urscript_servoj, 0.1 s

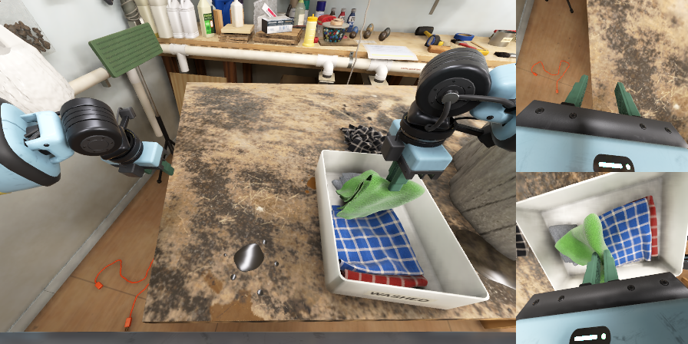R joints 135 54 -104 114 -81 95 -25, 448 -288 167, -1 -14 -99, -99 13 0, 8. L joints 114 57 -91 115 69 -74 56, 539 263 110, 41 -4 -91, -8 -100 0, 50. Torso joints 425. Base. Head 0 47. Camera 184 0 483, 68 0 -73, 0 -100 0
servoj([2.3646, 0.9487, -1.8198, 1.9962, -1.4186, 1.6535, -0.4285]) # right
rq_move(236) # right
servoj([1.9969, 0.9927, -1.5918, 2.0036, 1.2119, -1.3002, 0.9798]) # left
rq_move(140) # left
set_torso([0.425])
set_base([0.000, 0.000, 0.0000])
set_head([-0.0004, 0.8208])

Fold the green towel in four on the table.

servoj([2.3598, 0.9755, -1.8173, 2.0640, -1.4205, 1.6521, -0.3832]) # right
rq_move(242) # right
servoj([1.9978, 0.9928, -1.5913, 2.0043, 1.2120, -1.3011, 0.9802]) # left
set_head([-0.0005, 0.8233])
